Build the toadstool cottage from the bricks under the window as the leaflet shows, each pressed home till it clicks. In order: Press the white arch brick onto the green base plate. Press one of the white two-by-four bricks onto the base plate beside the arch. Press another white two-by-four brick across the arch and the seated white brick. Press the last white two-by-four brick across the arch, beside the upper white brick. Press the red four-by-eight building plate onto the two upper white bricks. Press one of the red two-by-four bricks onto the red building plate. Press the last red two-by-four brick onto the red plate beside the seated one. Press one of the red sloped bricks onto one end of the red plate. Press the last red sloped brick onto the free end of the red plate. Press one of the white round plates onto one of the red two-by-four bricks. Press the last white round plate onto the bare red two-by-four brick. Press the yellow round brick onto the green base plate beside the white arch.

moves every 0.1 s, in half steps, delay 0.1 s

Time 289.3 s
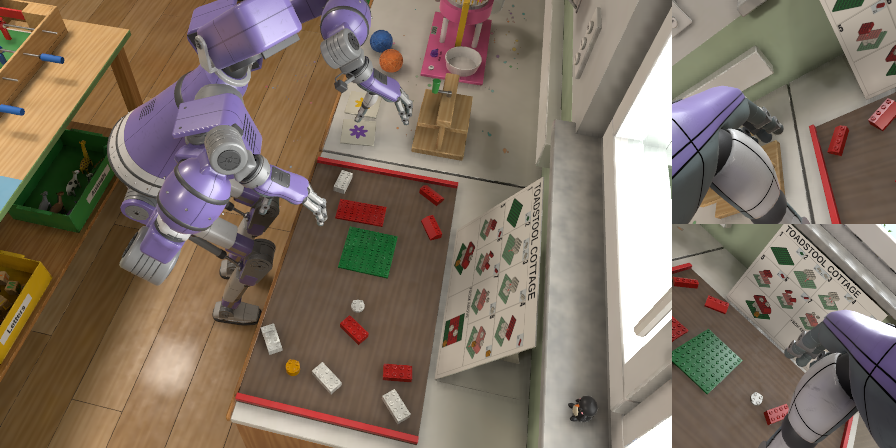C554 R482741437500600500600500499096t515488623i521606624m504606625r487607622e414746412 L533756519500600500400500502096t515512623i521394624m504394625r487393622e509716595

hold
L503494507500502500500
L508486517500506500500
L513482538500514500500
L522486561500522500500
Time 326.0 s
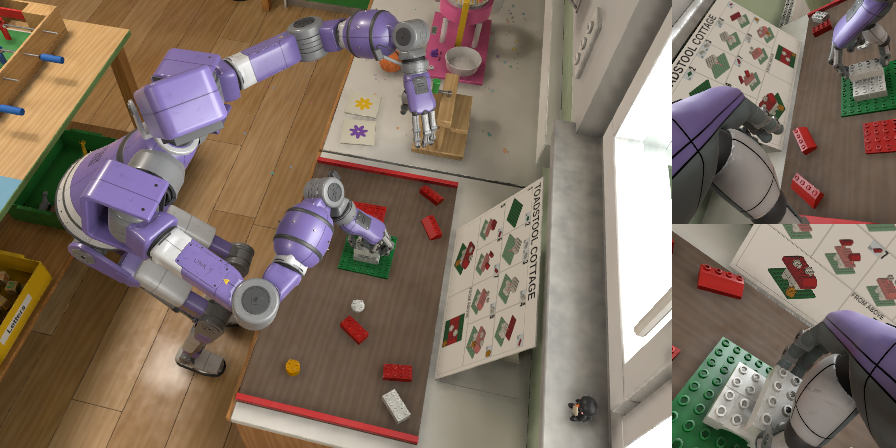C554 R525802456501600500597499476057t515511624i524583625m506583625r490543556e465766396 L552764520500600500471500596096t515512623i521394624m504394625r487393622e487740575

R501508496505500503500
R501508496
R500506500
R499504502
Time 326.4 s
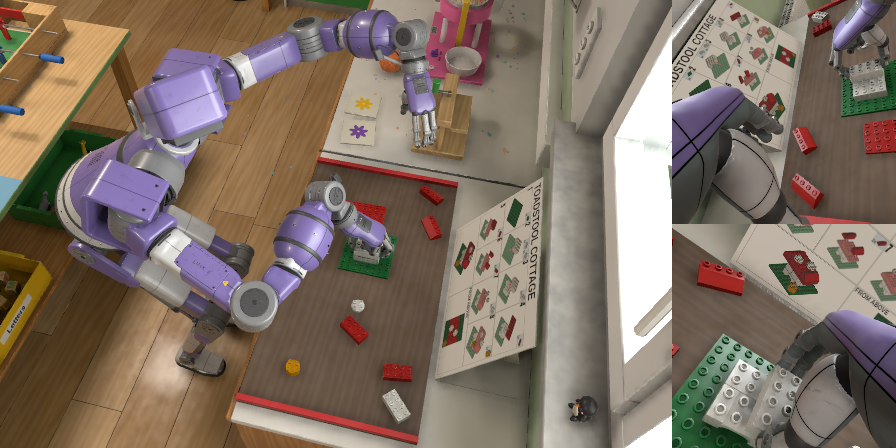C554 R525804456499600502597501476057t515511624i524583625m506583625r490543556e464767395 L552764520500600500471500596096t515512623i521394624m504394625r487393622e487740575

R499504502
hold
R502502501
R500502500
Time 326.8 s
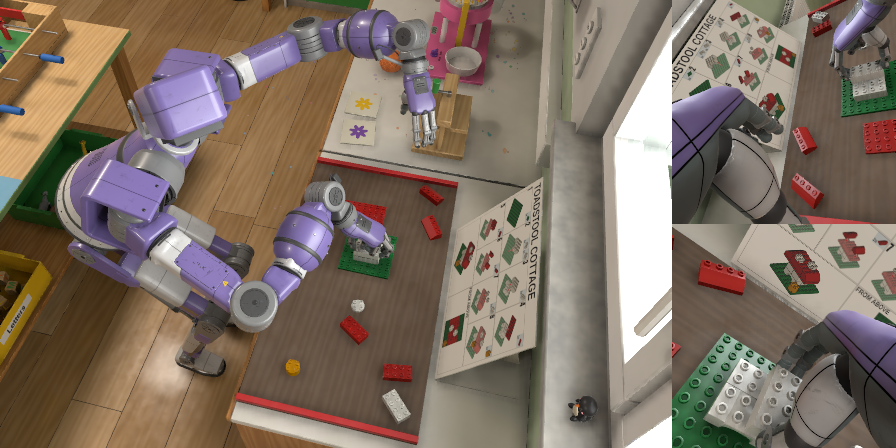C554 R525804456500600502597501476057t515511624i524583625m506583625r490543556e464767396 L552764520500600500471500596096t515512623i521394624m504394625r487393622e487740575

R498504499
hold
R501504498
R501510498500500500500
R500518500
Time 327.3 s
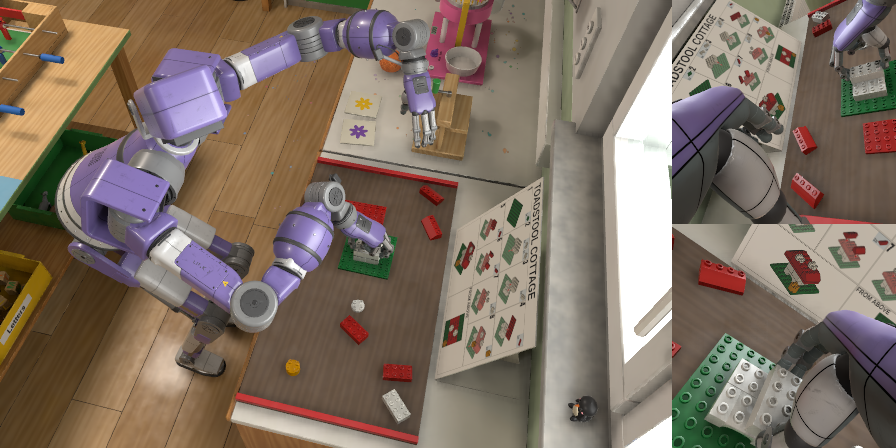C554 R525804456500600502597501476057t515511624i524583625m506583625r490543556e464768395 L552764520500600500471500596096t515512623i521394624m504394625r487393622e487740575

R500522500
R500526500
R500532500501500506500
R500532500502500508500
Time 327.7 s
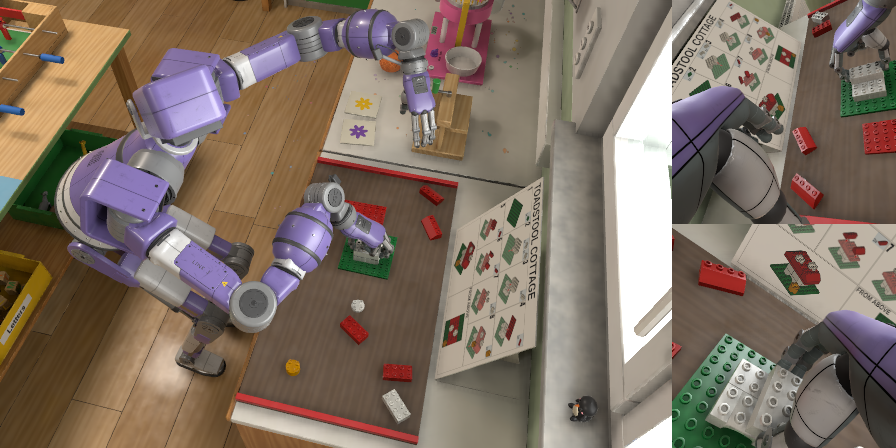C554 R525805456500600503597500476057t514510624i524582625m506582625r490543556e463769396 L552764520500600500471500596096t515512623i521394624m504394625r487393622e487740575

R498532499499500502500
R496528499496500492500
R497520498497500498500
R498512499501500506500
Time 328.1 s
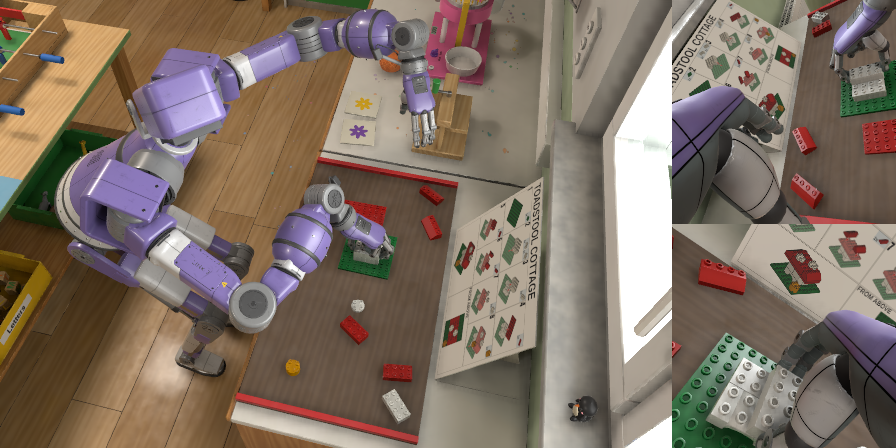C554 R525806456503600502597497476057t514510624i524582625m506582624r490543556e463769395 L552764520500600500471500596096t515512623i521394624m504394625r487393622e487740575

R498506499
R498502499
hold
R500502500
